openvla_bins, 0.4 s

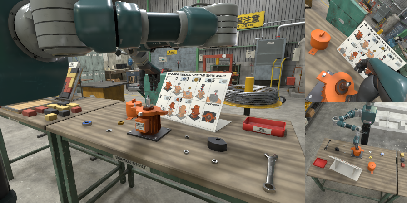R -20 -56 784, 4 97 24, 54 -22 81, 69, tips 15 4 124, 24 89 125, 7 89 125, -10 40 66, -21 39 59. Base. Camera 1190, -4 -97 -23

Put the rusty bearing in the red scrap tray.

128 131 128 128 128 128 183 128 128 128 128 128 128 128 128 128 128 128 128 128 128 128 128 128 128
